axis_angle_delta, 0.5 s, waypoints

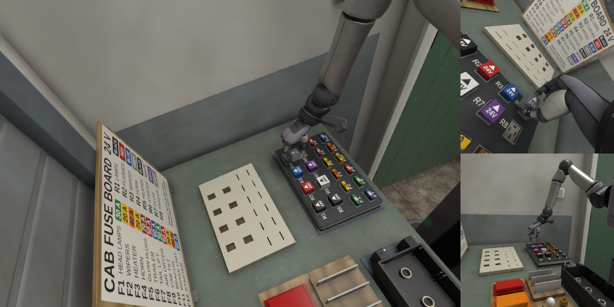R 406 -348 99, 0 0 -100, 100 -1 0, 14, tips 12 20 104, 13 57 105, 6 37 54, -9 35 49. Base. Camera 643 93 737, -7 -64 -77, -92 33 -19

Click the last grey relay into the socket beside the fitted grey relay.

position: -4.2 -2.7 -2.6; rotation: 0.27 0.88 -0.40 0.3; gripper: 0.0; thumb: 0.2 0.8 -0.1; index: 0.1 -0.6 -0.1; middle: 0.0 0.0 0.0; ring: 0.0 0.1 -0.1
base: 0.0 0.0 0.0
